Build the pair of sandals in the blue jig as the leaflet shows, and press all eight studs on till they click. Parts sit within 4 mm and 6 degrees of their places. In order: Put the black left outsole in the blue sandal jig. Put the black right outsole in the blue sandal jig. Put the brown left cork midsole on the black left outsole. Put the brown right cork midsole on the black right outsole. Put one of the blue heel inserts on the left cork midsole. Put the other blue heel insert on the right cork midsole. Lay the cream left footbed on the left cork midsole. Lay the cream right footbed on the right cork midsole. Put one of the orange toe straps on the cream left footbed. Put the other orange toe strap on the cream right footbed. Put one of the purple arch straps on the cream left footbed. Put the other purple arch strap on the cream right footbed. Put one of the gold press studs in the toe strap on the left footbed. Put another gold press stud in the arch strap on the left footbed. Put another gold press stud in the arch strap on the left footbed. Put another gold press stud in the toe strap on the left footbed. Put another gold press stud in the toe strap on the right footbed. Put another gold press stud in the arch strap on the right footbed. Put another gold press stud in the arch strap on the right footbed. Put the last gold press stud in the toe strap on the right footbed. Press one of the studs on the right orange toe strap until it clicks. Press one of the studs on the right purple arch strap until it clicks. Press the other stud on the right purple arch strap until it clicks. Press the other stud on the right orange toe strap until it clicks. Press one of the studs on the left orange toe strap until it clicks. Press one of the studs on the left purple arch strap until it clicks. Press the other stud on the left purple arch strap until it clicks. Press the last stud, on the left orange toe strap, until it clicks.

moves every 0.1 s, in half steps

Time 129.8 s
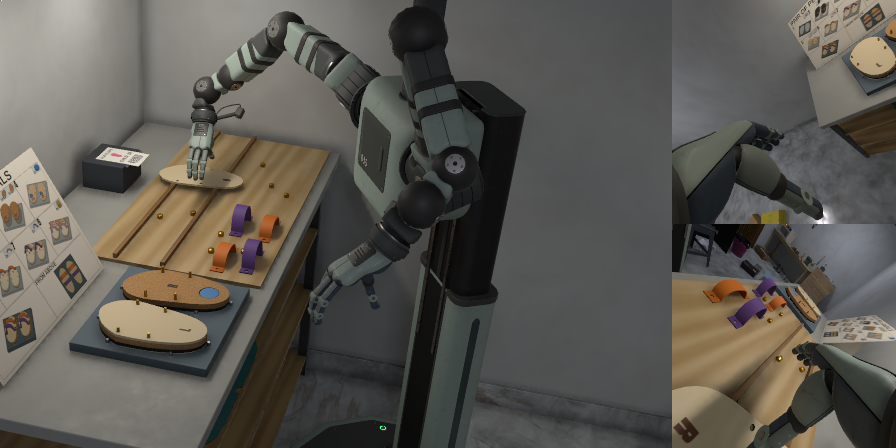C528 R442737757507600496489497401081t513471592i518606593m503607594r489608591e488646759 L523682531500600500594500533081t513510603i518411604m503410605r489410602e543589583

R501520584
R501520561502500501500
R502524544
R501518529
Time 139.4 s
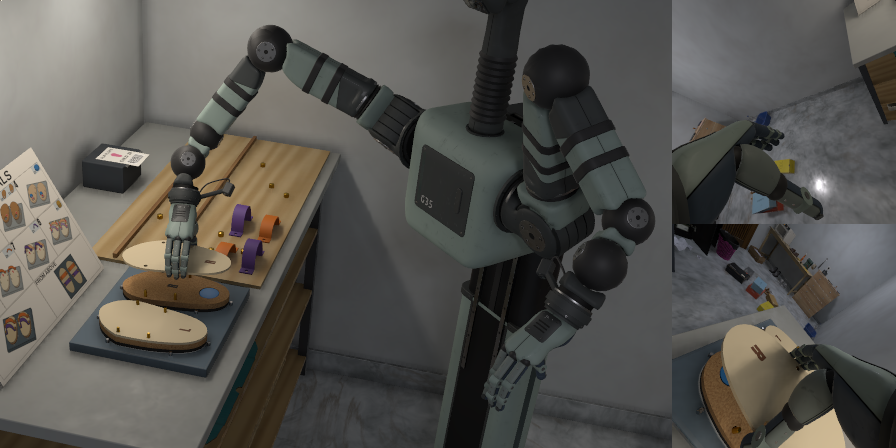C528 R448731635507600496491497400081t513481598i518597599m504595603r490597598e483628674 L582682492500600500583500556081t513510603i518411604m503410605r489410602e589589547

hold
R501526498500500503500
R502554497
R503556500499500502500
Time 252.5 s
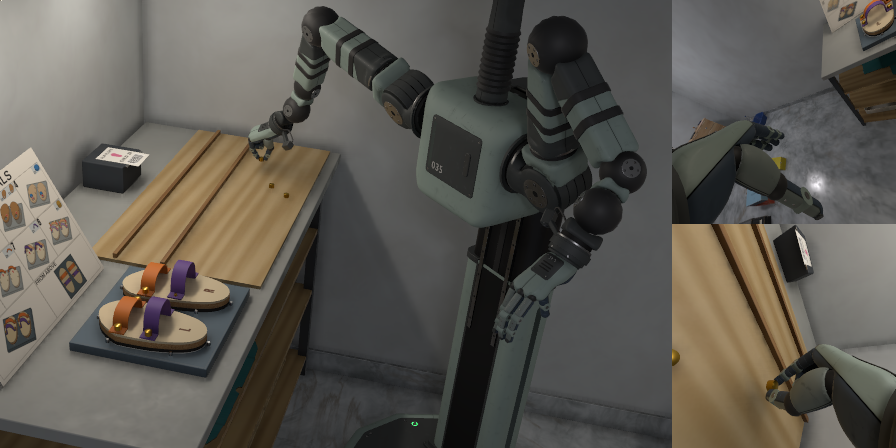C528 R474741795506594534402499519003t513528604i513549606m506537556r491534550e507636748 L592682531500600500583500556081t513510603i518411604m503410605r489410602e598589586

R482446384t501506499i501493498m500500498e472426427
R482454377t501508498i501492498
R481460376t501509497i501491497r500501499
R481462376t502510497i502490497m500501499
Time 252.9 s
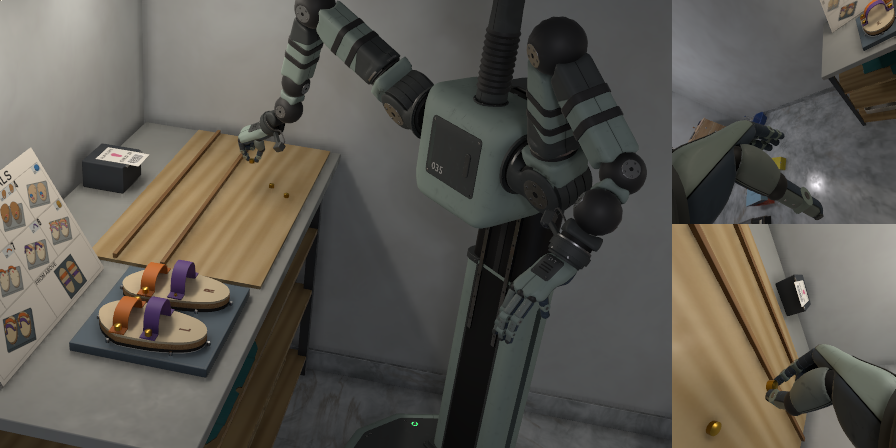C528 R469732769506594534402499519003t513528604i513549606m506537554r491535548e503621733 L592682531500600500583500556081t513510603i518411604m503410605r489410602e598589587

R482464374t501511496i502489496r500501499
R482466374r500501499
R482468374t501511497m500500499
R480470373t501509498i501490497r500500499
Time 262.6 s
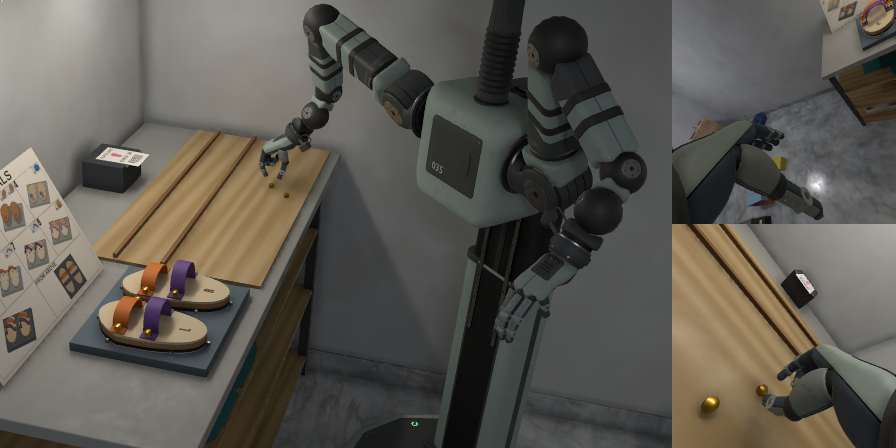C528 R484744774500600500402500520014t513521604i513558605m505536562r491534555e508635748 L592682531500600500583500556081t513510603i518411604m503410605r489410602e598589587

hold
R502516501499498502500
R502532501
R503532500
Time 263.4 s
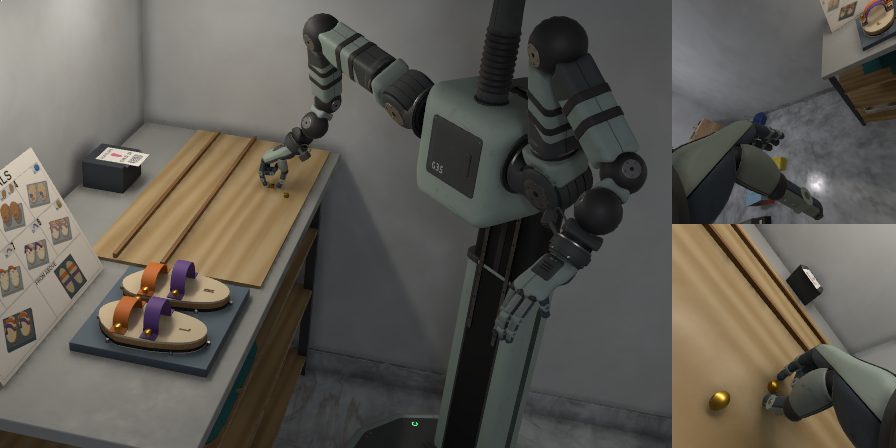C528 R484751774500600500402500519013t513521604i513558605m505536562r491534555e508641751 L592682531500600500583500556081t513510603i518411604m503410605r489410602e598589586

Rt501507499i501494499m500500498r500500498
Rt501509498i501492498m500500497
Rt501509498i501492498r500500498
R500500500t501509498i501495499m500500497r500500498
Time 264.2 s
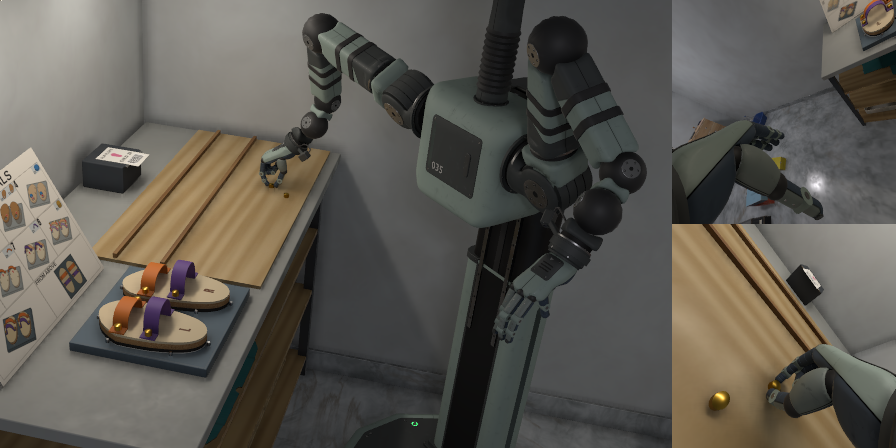C528 R484751774500600500402500519003t513528603i513551604m505536556r491534551e508641751 L592682531500600500583500556081t513510603i518411604m503410605r489410602e598589586

Rt501506498i501493498m500500498r500501498
Rm500501498r500501498
Rt501507498i501493498r500501498
Rr500501498
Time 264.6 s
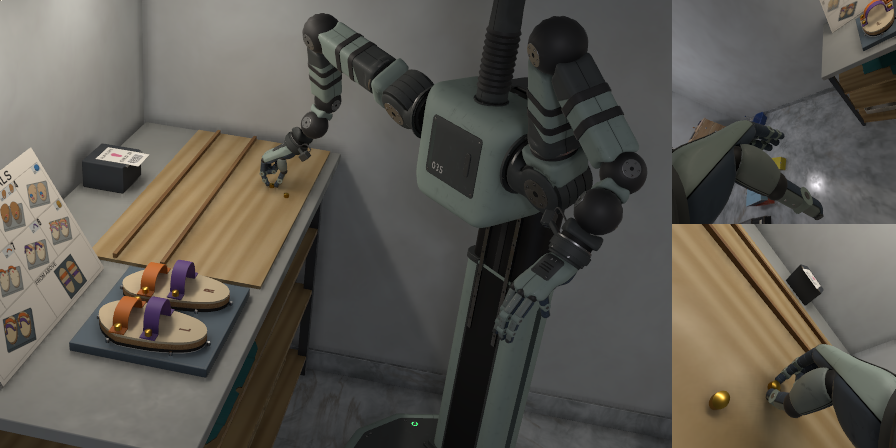C528 R484751774500600500402500519003t513528603i513550604m505537554r491535548e508641751 L592682531500600500583500556081t513510603i518411604m503410605r489410602e598589586

Rm500501499
hold
hold
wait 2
R501498498
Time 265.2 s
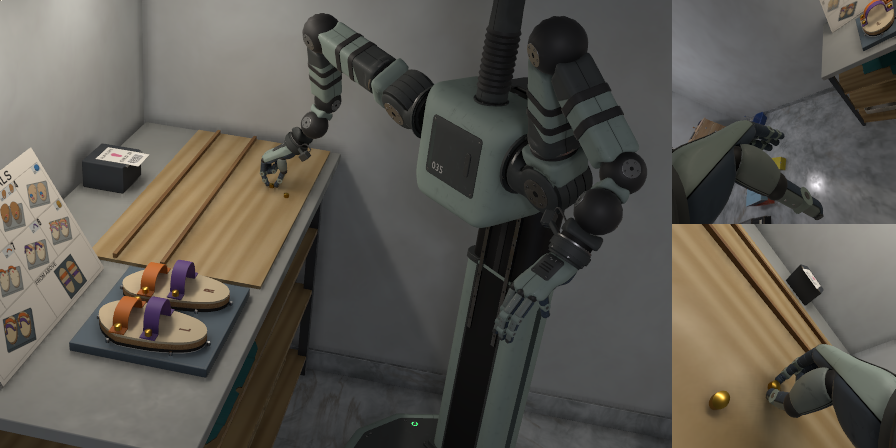C528 R484751774500600500402500519004t513528603i513551604m505538553r491536547e508641751 L592682531500600500583500556081t513510603i518411604m503410605r489410602e598589586

hold
hold
hold
R500474490
R495452474
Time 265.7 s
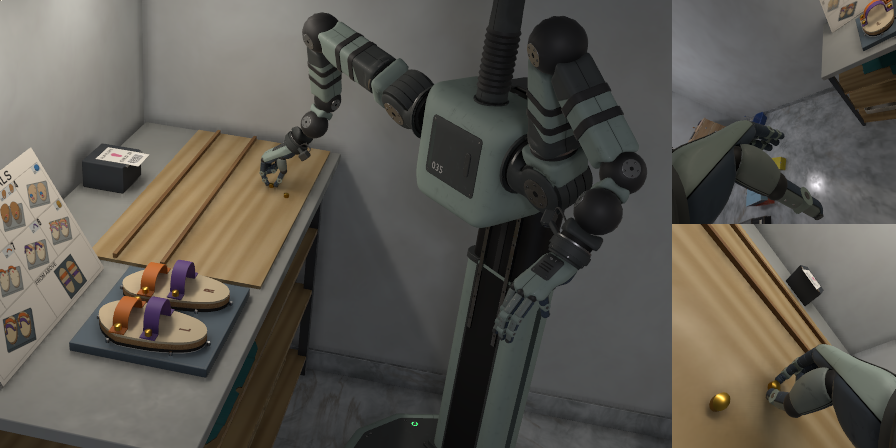C528 R483749773500600499402500519004t513528603i513551604m505538553r491536547e507639749 L592682531500600500583500556081t513510603i518411604m503410605r489410602e598589586

R487446438
R478452403
R470460383
R470466377
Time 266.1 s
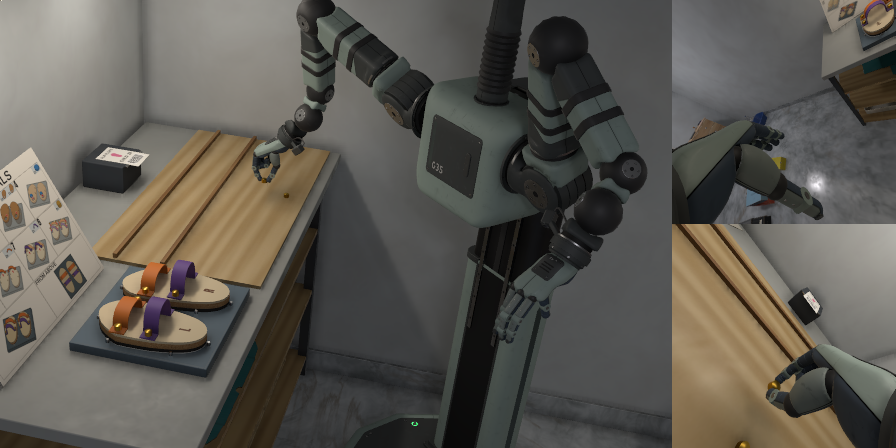C528 R478739755499600500402499519004t513528603i513551604m505538553r491536547e504626738 L592682531500600500583500556081t513510603i518411604m503410605r489410602e598589586

R470472377
R470476377t499507499i501492498
R471478376
R471480376
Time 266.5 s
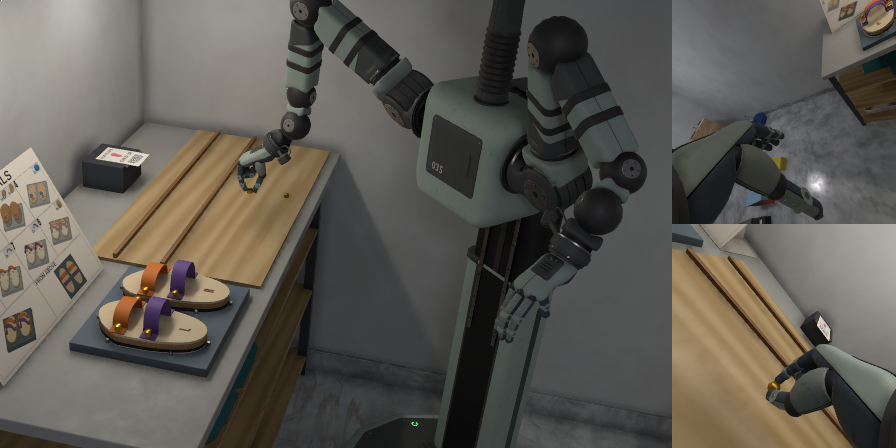C528 R471734728499600499402499519004t512528604i513550605m505538553r491536547e500617721 L592682531500600500583500556081t513510603i518411604m503410605r489410602e598589587

R469482374t501509497i502491497
R468486376
R468488376
R468488376500500500500t501506499i500494498
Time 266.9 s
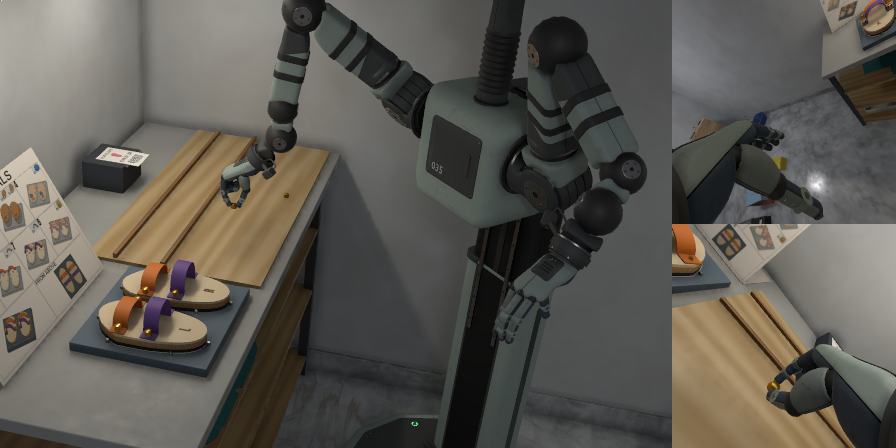C528 R464731701500600499402500519003t512528604i514550605m505538553r491536547e498614695 L592682531500600500583500556081t513510603i518411604m503410605r489410602e598589587

R468490376t501503500i500496499m500499501r500500501
R468492376m500499503r500500502
R466496375r500499502
R466500375t501505499m500500503r500499502
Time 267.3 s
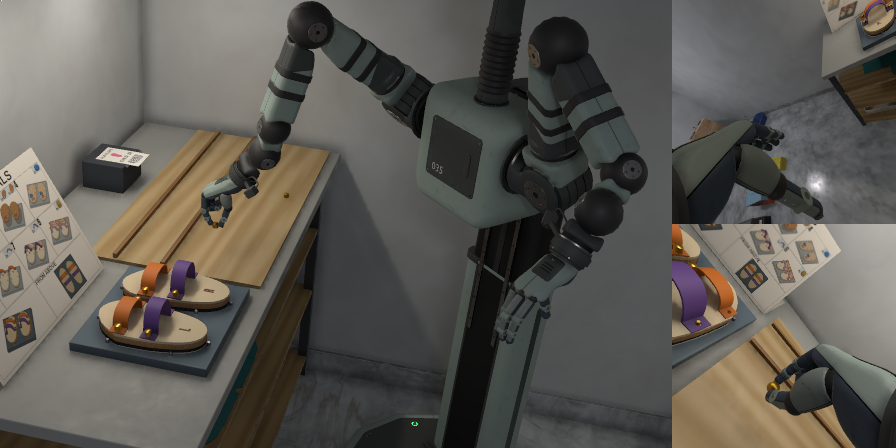C528 R456730674500600499402500519004t512527605i513550605m505537555r491536549e502615673 L592682531500600500583500556081t513510603i518411604m503410605r489410602e598589587

R467506378
R469514382
R477524408t501506498i500495498
R484530438t501507498i501493498m500500499
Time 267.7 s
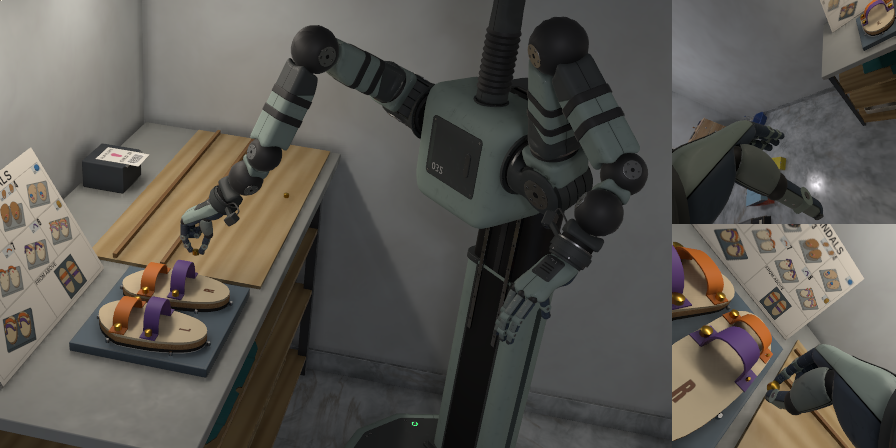C528 R450734649500600499402500519004t512528605i513550605m505537556r491535550e504623659 L592682531500600501583500556081t513510603i518411604m503410605r489410602e598589587

R492520471t501508498m500500498r500501499
R498506493t501504499i501496499
R500498503m499500500
Rm500500501r500499501
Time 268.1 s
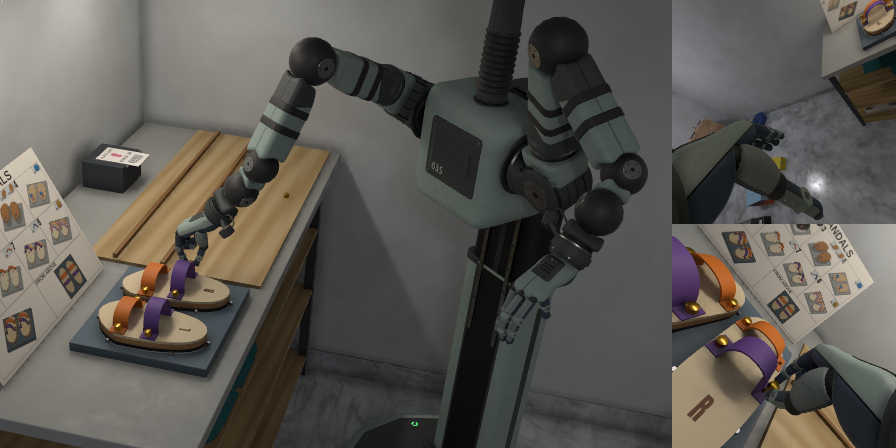C528 R449736645500600499402500519003t512528605i514551605m506537555r491536549e504627657 L592682531500600501583500556081t513510603i518411604m503410605r489410602e599589587

Ri500496499m500500502
hold
R499500504
R498500506
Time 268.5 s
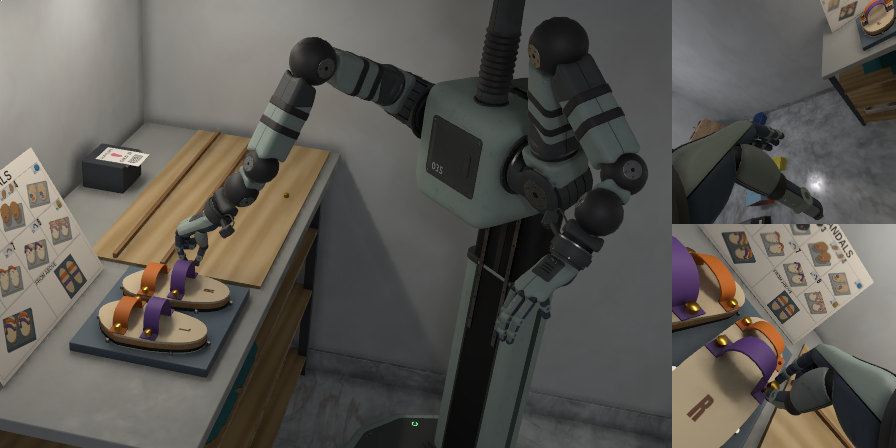C528 R449736645500600499402500519004t513528605i513551605m505537556r491535550e504627657 L592682531500600501583500556081t513510603i518411604m503410605r489410602e599589587

hold
R500498503
hold
hold
R502506501502502501500
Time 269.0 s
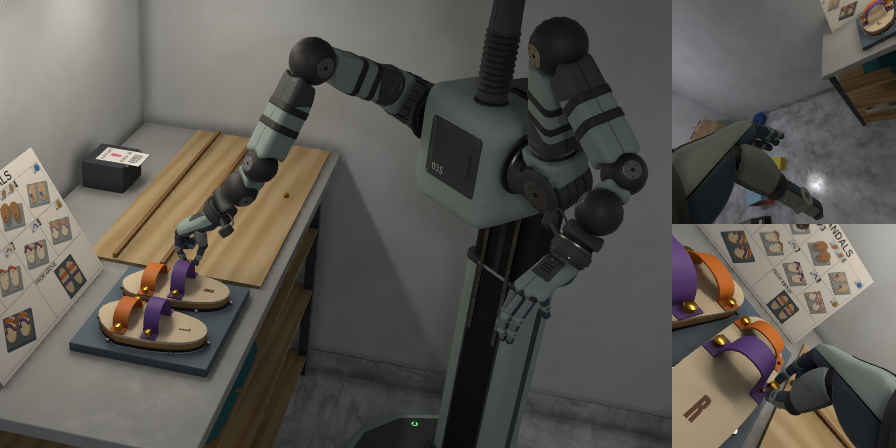C528 R448736646500600499402500519004t513528605i513551605m505537557r491535550e504627657 L592682531500600501583500556081t513510603i518411604m503410605r489410602e599589587

R503512500
R503514500
R500514500
R499512502500500500500
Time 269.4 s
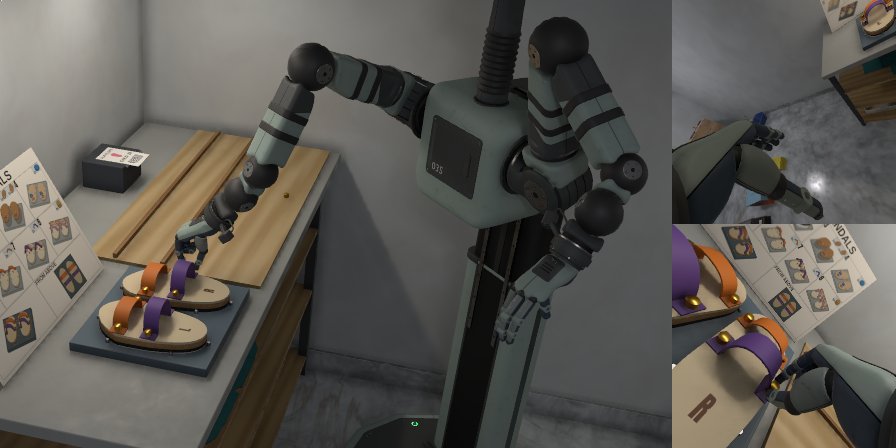C528 R448739645499600500402499519004t513528605i513551605m505537557r491535550e503630656 L592682531500600501583500556081t513510603i518411604m503410605r489410602e598589587

R500510503
hold
hold
hold
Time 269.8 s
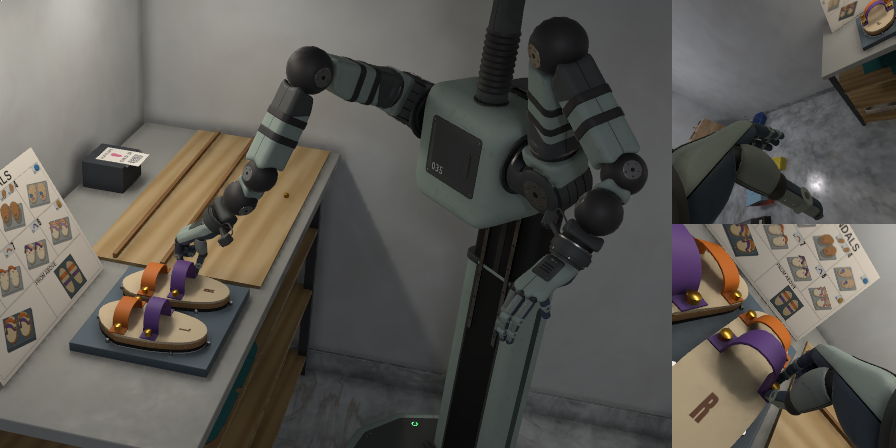C528 R448741645500600500402500520004t513528605i513551605m505537557r491535550e503631656 L592682531500600501583500556081t513510603i518411604m503410605r489410602e599589587

hold
Rt500503499i500497499
Rt500501500i500499500
Rt500499500i500501500
hold
Rt500499500i500501500
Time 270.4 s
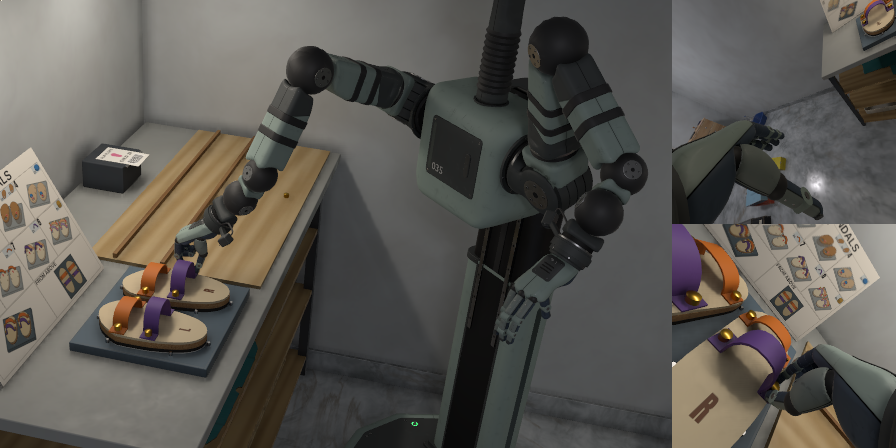C528 R448741645500600500402500520005t512527605i513552605m505537557r491535550e503631656 L592682531500600501583500556081t513510603i518411604m503410605r489410602e599589587

Rt500499500i500501500
Rt500497500i499503500
Rt500495500i499505500m500500501r500500502
Ri500504500m500500502r500499503
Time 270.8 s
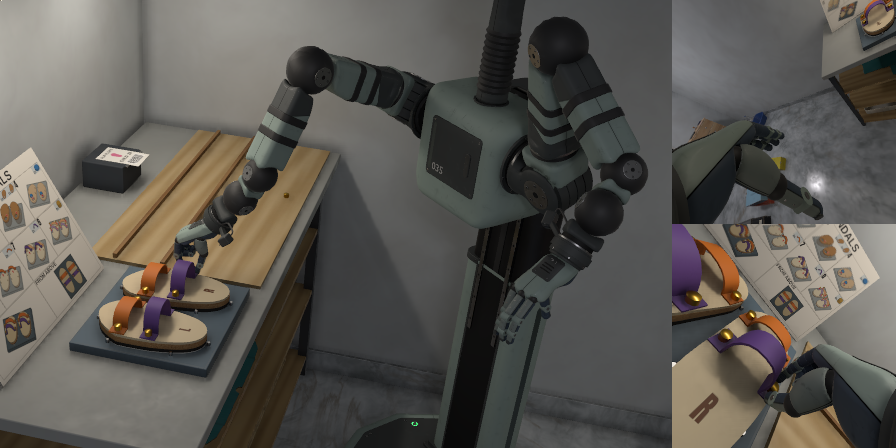C528 R448741645500600500402499520009t512524605i513555605m505537557r491535550e503631656 L592682531500600501583500556081t513510603i518411604m503410605r489410602e599589587

Rr500499504
Ri500501500m500500502
Rm500500502r500500502
R502496504
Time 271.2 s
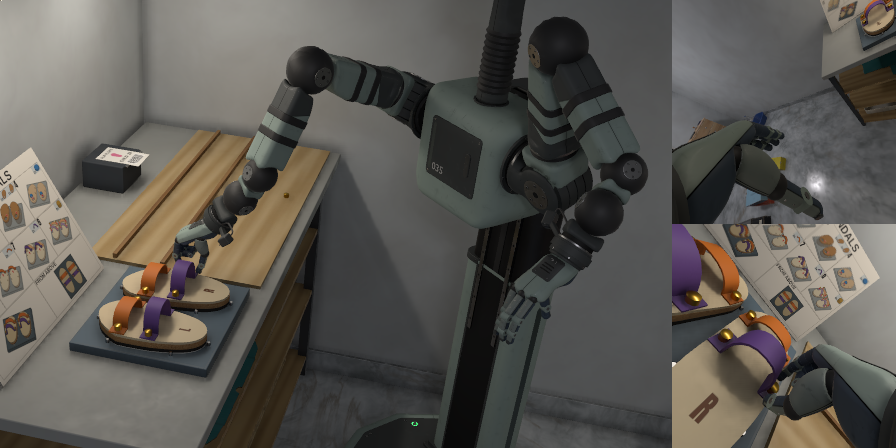C528 R448741645500600500402500520013t512521605i513557605m505537559r491534554e503631656 L592682531500600501583500556081t513510603i518411604m503410605r489410602e599589587

R502478511m500500502r500500501
R502458524
R506456559m500500502
R511464596
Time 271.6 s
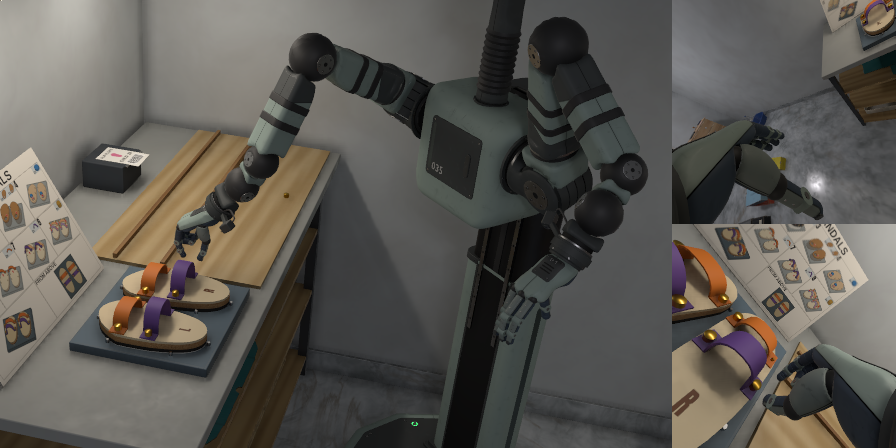C528 R449734651499600500402499519013t512521605i513557605m506537561r491534555e504624660 L592682531500600501583500556081t513510603i518411604m503410605r489410602e599589587

R516476619
R519486624
R525492624
R529496622
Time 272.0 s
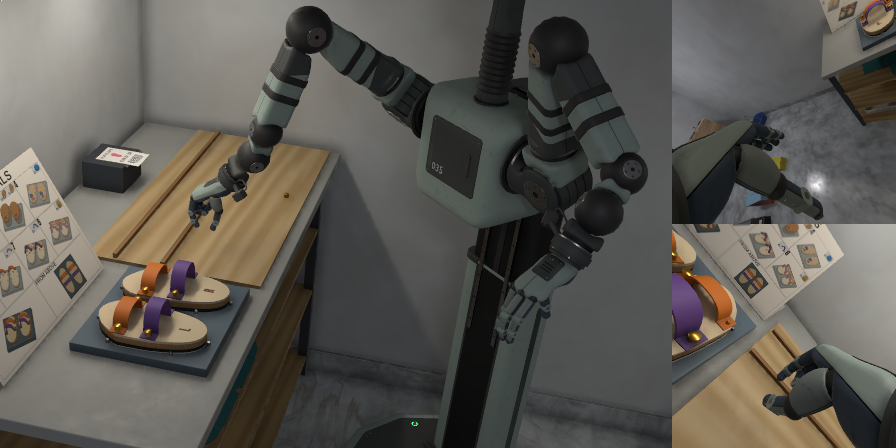C528 R452730674499600500402499519013t512521605i513557605m506537562r491534555e501616675 L592682531500600501583500556081t513510603i518411604m503410605r489410602e599589587

R534498621
R537500620
R543502620
R545506616
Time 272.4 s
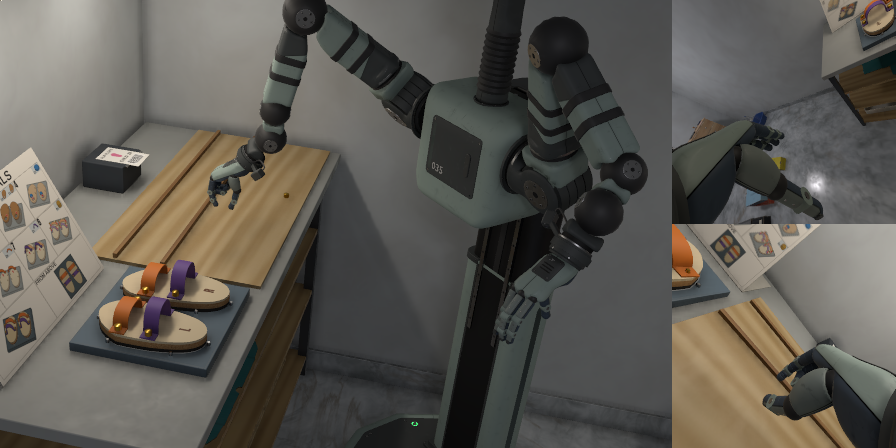C528 R460730703499600500402499520013t512521605i513557605m506537562r491534555e498613696 L592682531500600501583500556081t513510603i518411604m503410605r489410602e598589587

R549508614498500499500
R552510614
R557512610
R561512608
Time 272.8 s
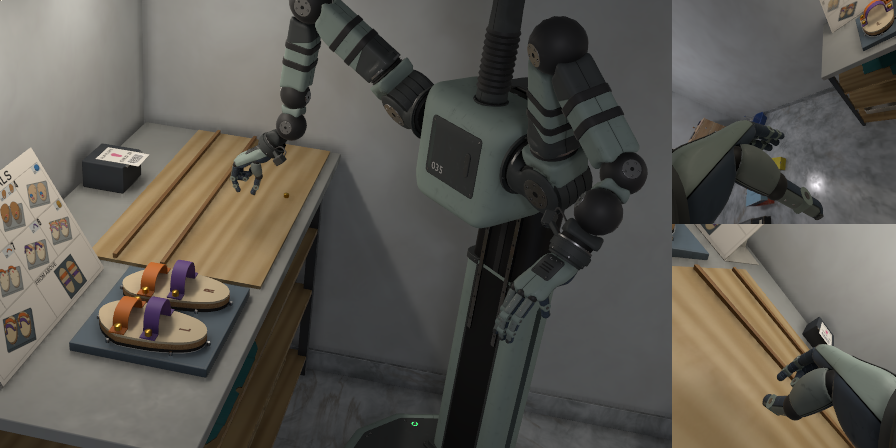C528 R471732727500600500402500520013t512521605i513557605m506537562r491534555e501615721 L592682531500600500583500556081t513510603i518411604m503410605r489410602e598589587

R565516606
R566520605
R567526600e506556562
R565530594e502564554
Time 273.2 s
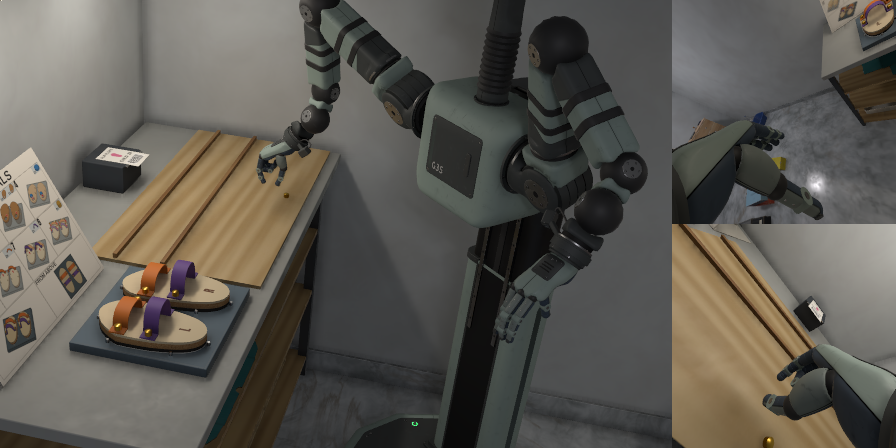C528 R485737750500600500402500520013t512521605i513557605m506537562r491534555e505623738 L592682531500600500583500556081t513510603i518411604m503410605r489410602e598589587

R553534572
R537536548
R520524523
hold
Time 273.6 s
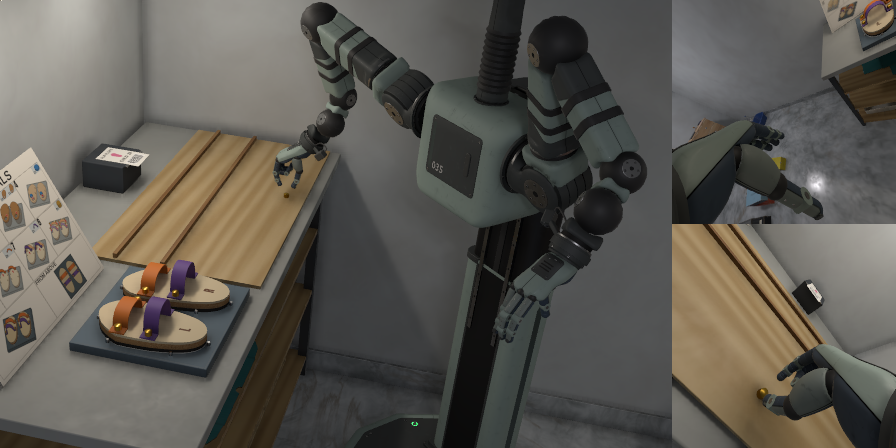C528 R493744761500600500402500519013t512521605i513557605m506537562r491534555e507634746 L592682531500600500583500556081t513510603i518411604m503410605r489410602e598589586

R503498500
hold
hold
R503502502
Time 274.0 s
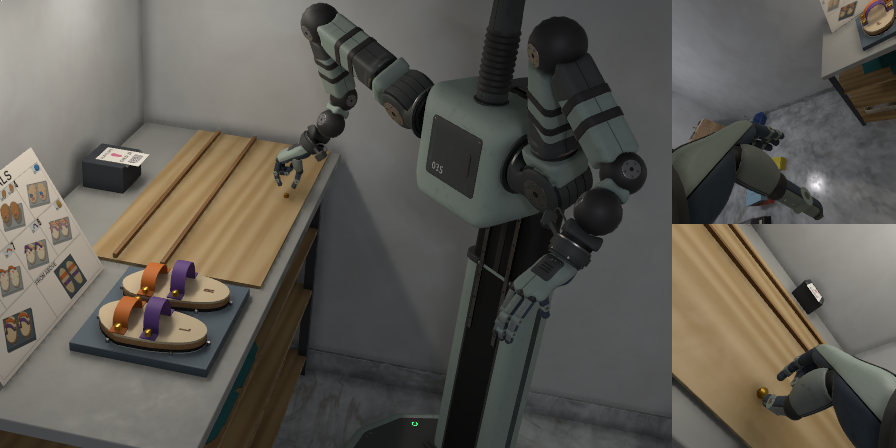C528 R494744761500600500402500520013t512521605i513557605m506537562r491534555e507634746 L592682531500600500583499556081t513510603i518411604m503410605r489410602e598589586

R504508505499500502500
R504518505
R503526502
R503528500
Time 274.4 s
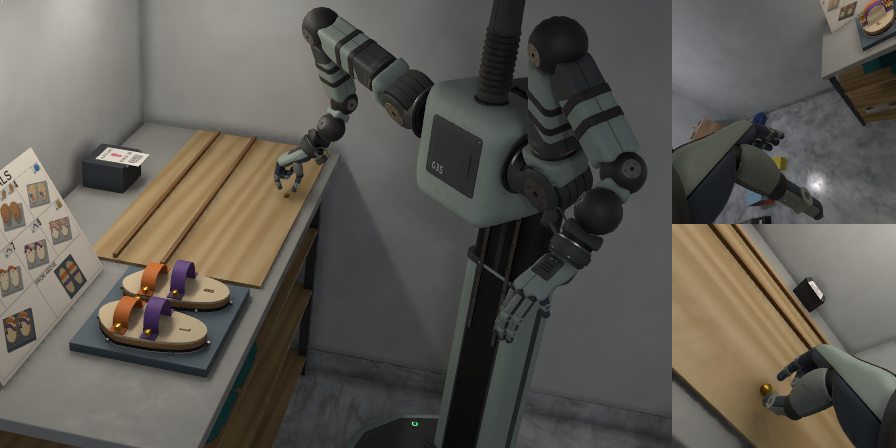C528 R494747762499600499402500520013t512521605i513557605m506537562r491534555e508638749 L592682531500600500583500556081t513510603i518411604m503410605r489410602e598589586

R501526498
R501514498
hold
hold
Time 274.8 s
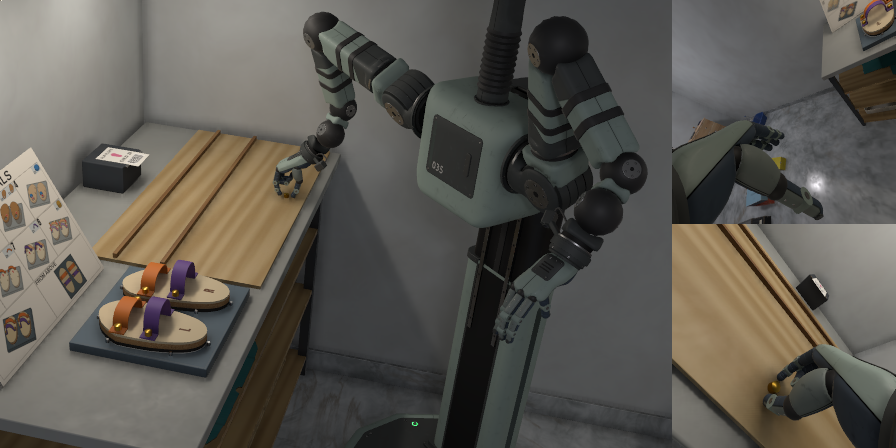C528 R494751762500600500402500520013t512522605i513557605m506537562r491534555e508640750 L592682531500600500583500556081t513510603i518411604m503410605r489410602e598589586

hold
Rt501502500i500498500
R503498500t500505500i500495500
hold
Rt500506500i500495500
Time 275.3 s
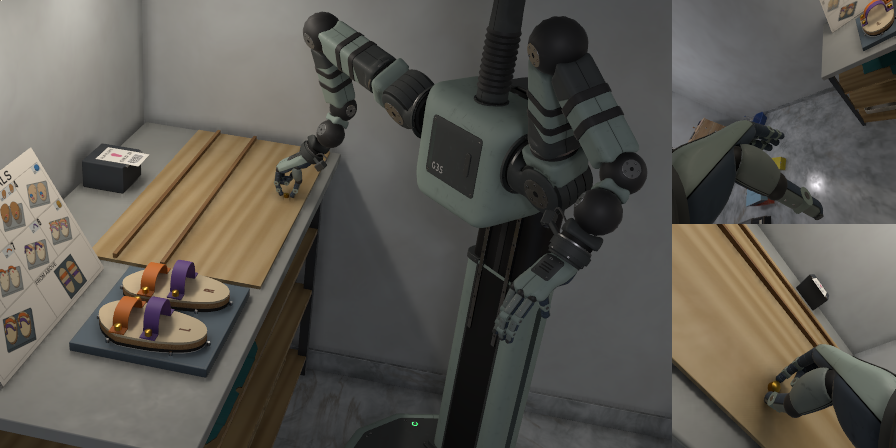C528 R494751762500600500402500520008t512525605i513554605m506537562r491534555e508640750 L592682531500600500583500556081t513510603i518411604m503410605r489410602e598589586

Rt501505500i501495500
R502498501t501506500i501495500
Rt500502500i500497500
Rt500506498i500495498
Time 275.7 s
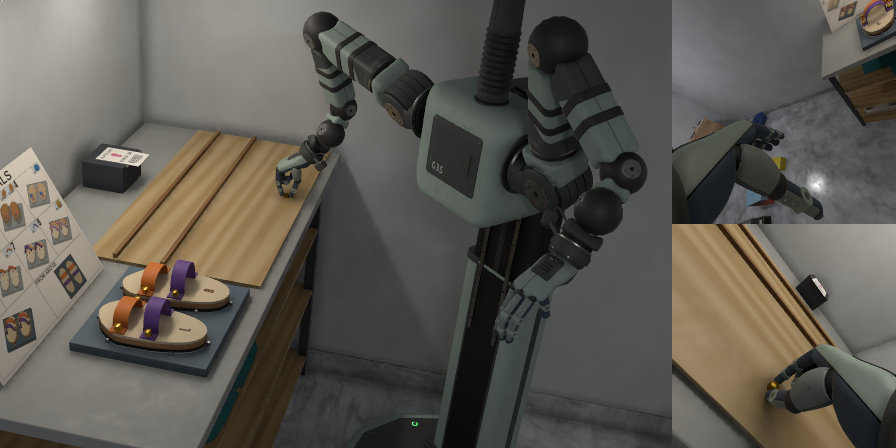C528 R494751762500600500402500520004t513527605i513551606m506537562r491534555e508640750 L592682531500600500583500556081t513510603i518411604m503410605r489410602e598589586

Rt501510496i501491496m500500497r500500498
hold
Rt501506498i501495498r500500497
Rt500504499i500496499m500500497
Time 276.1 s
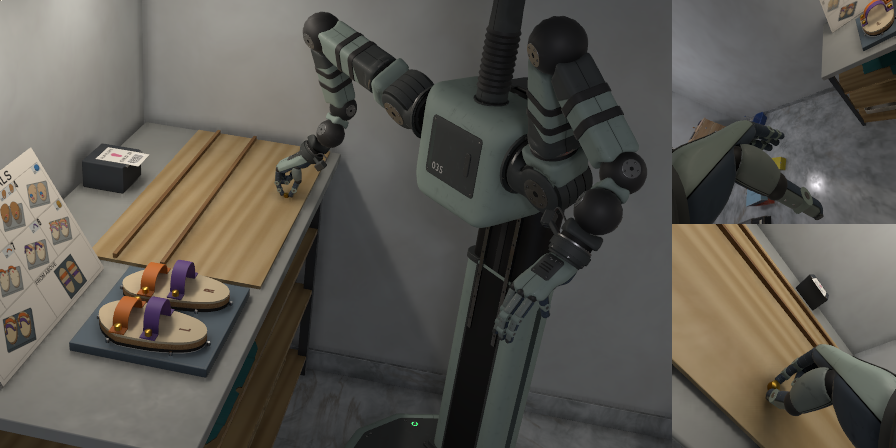C528 R494751762500600500402500520003t513528604i513550605m506537559r491534553e508640750 L592682531500600500583500556081t513510603i518411604m503410605r489410602e598589586

Rr500500498
Rr500501498
R504498498
R505498496
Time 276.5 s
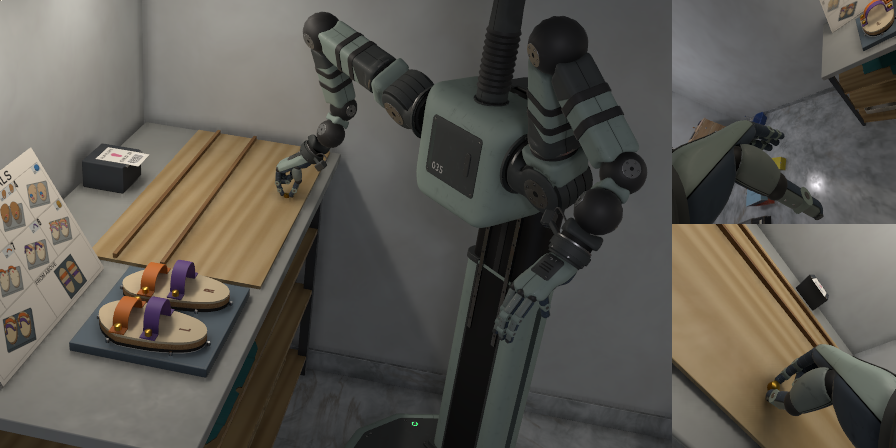C528 R494751762499600500402500520004t512528604i513551605m506537557r491534551e508640750 L592682531500600500583500556081t513510603i518411604m503410605r489410602e598589586

hold
hold
hold
R496476492
R484454481
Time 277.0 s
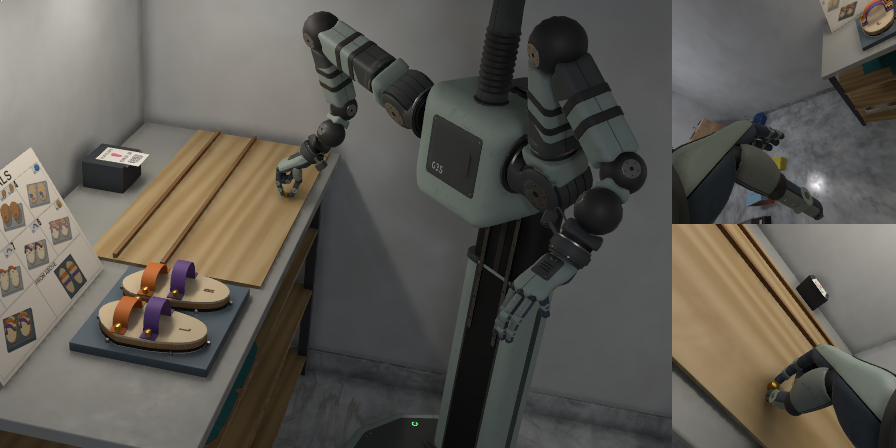C528 R494749761500600500402500520004t512528604i513551605m506537557r491535550e508638749 L592682531500600500583500556081t513510603i518411604m503410605r489410602e598589586

R460448453
R438454426
R427460410e485434436
R425466404e486442432
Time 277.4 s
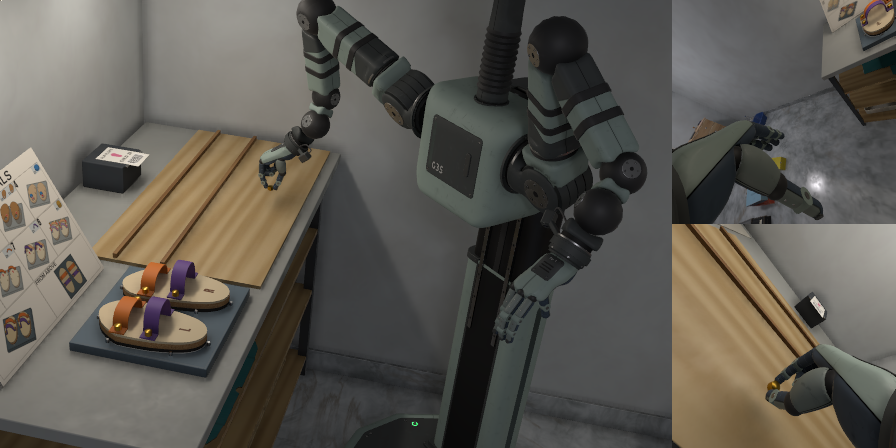C528 R481740747499600500402499520004t512528604i513550605m506537557r491535550e504625738 L592682531500600500583500556081t513510603i518411604m503410605r489410602e598589586

R427470400e482454424
R430474400e478464416
R432478397501500498500e478474413
R432480394
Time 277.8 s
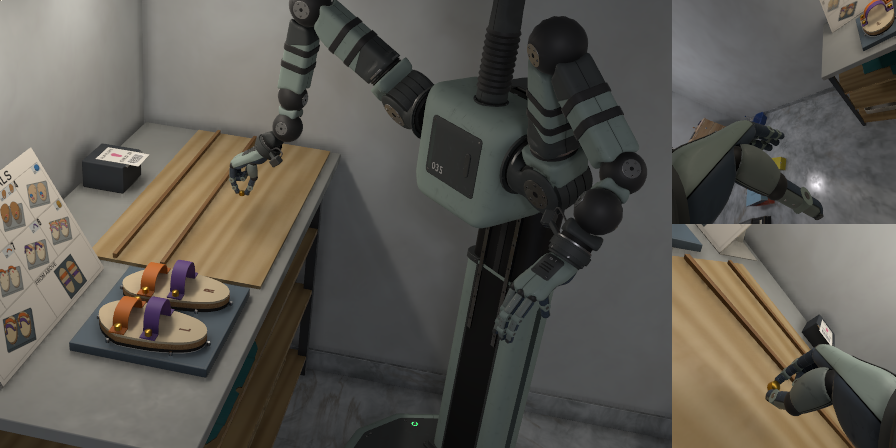C528 R465734725500600500402500519004t512528604i513550605m506537557r491535550e500617721 L592682531500600500583500556081t513510603i518411604m503410605r489410602e598589587

R436482392
R440484390
R444486388502500501500
R446486385
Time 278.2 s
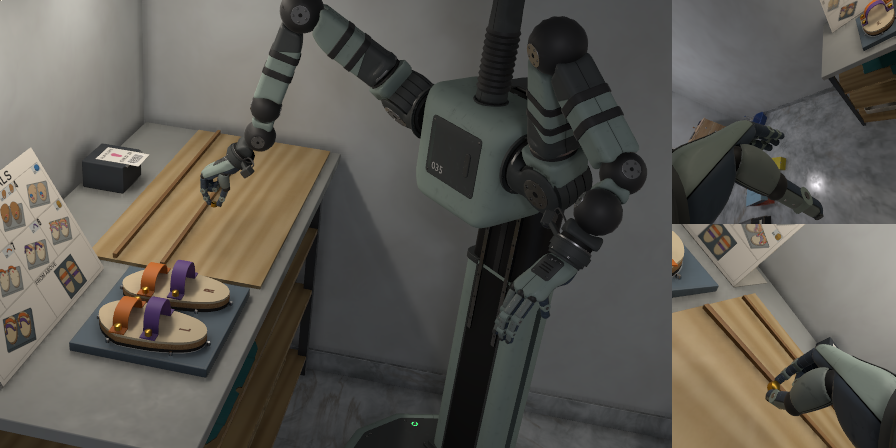C528 R452731701500600500402500519004t512528604i513550605m506537557r491535550e496616700 L592682531500600500583500556081t513510603i518411604m503410605r489410602e598589587

R450490383
R453492382
R457496380
R463498380
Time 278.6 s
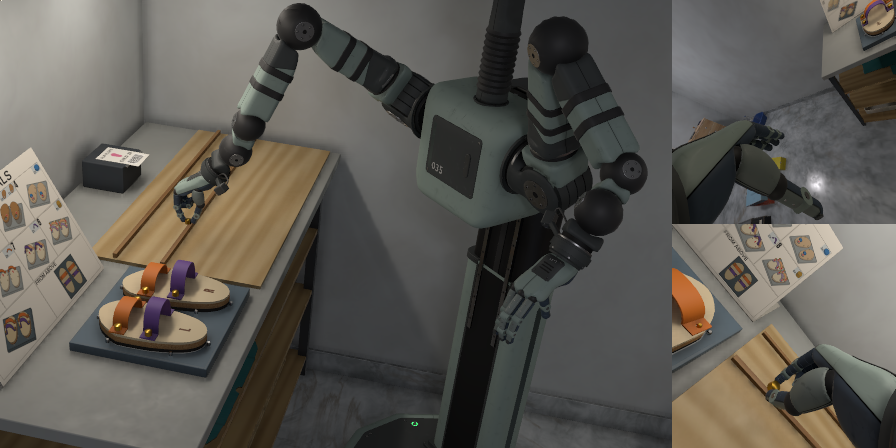C528 R442730679500600500402500519004t512528604i513550605m506537557r491535550e496619681 L592682531500600500583500556081t513510603i518411604m503410605r489410602e598589587

R467506380
R472512384t501505499i501495499
R481524408i501496499
R488530439i501495499
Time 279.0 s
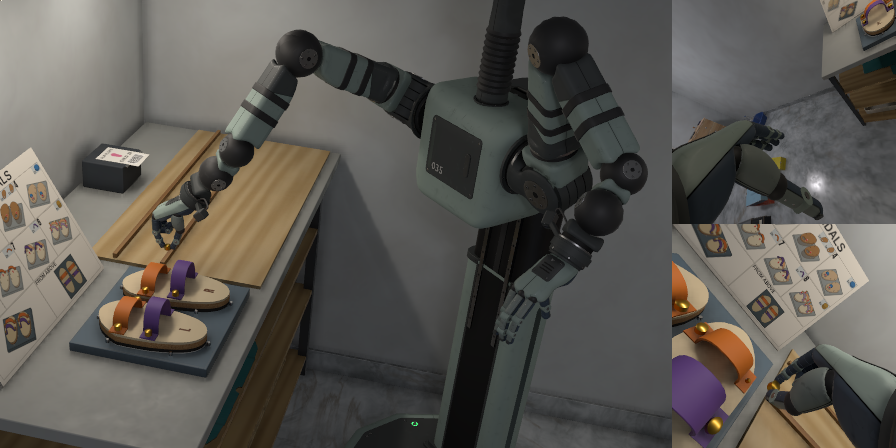C528 R435733651500600500402500519004t512528605i513551605m506537557r491535550e497629667 L592682531500600501583500556081t513510603i518411604m503410605r489410602e598589587

R496520472t501506498i501494498m500500499
Rt501505499i501496499
hold
Ri500496499
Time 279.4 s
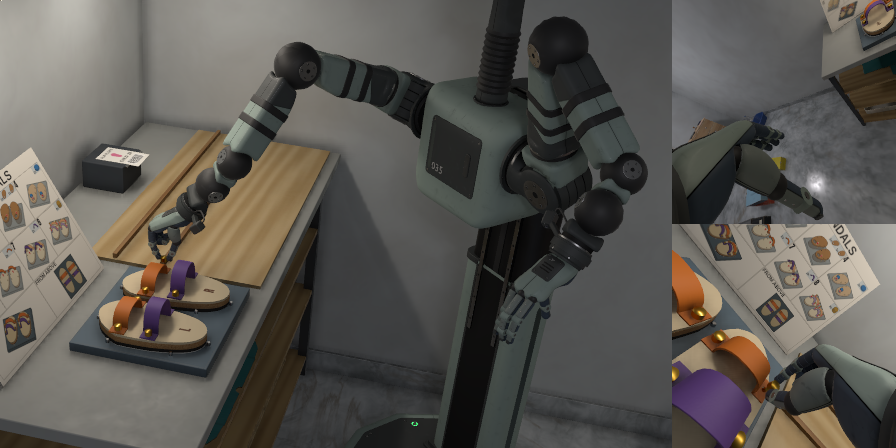C528 R434736648500600500402500519004t513528605i514551606m506537556r491535550e497632664 L592682531500600500583500556081t513510603i518411604m503410605r489410602e599589587

hold
hold
R498500503
hold
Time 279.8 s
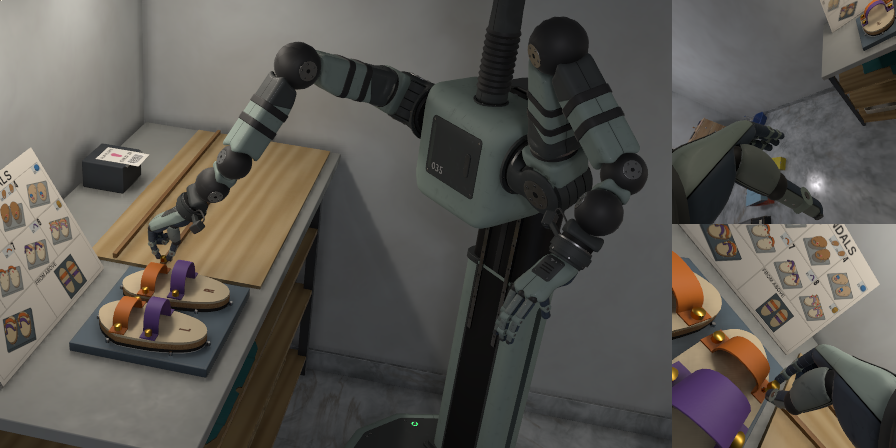C528 R434736648500600500402500519004t513528605i513551606m506537556r491535550e497632664 L592682531500600501583500556081t513510603i518411604m503410605r489410602e599589587

hold
R500498503
hold
hold
R500508503
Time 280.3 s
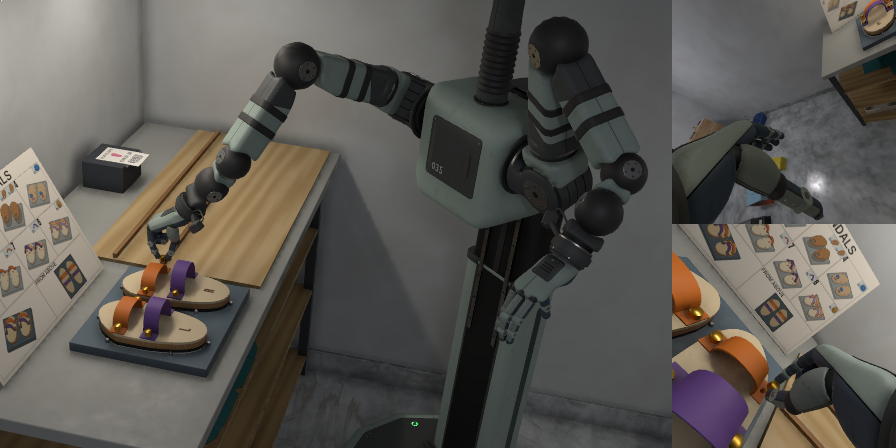C528 R434736648500600500402500519003t513528605i513551606m506537556r491535550e497632664 L592682531500600501583500556081t513510603i518411604m503410605r489410602e599589587

R501516506
R501518506
R500514503
R502512501
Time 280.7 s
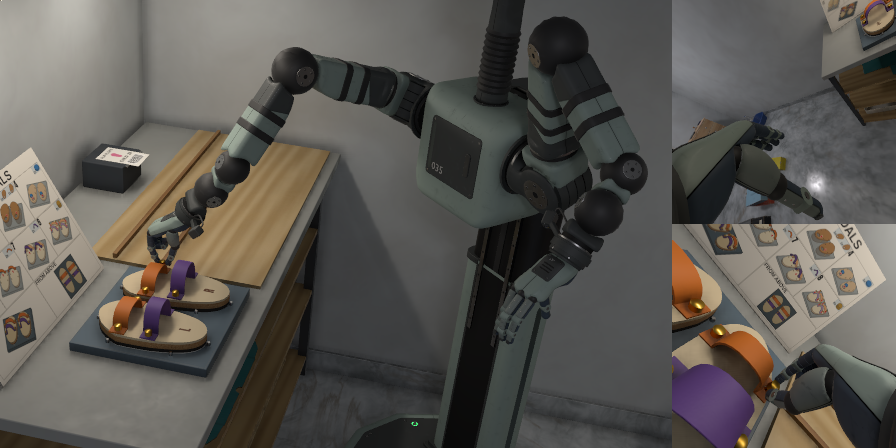C528 R433740649500600500402500519003t513528605i513551606m506537556r491535550e496635664 L592682531500600500583500556081t513510603i518411604m503410605r489410602e599589587

R502508501
R502504501
hold
hold
Rt500503499i501496499
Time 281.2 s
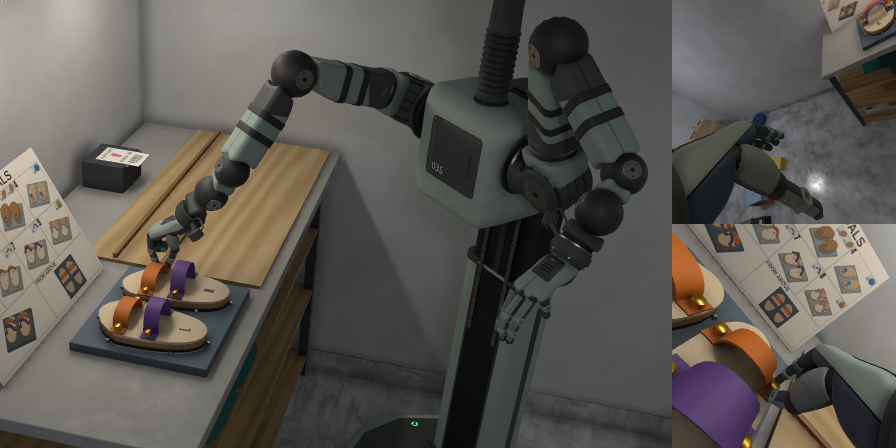C528 R434741648500600500402500519004t513528605i513551606m506537556r491535550e495636664 L592682531500600500583500556081t513510603i518411604m503410605r489410602e599589587

Rt500501500i500499500
Rt500499500i500501500
hold
Rt500499500i500501500
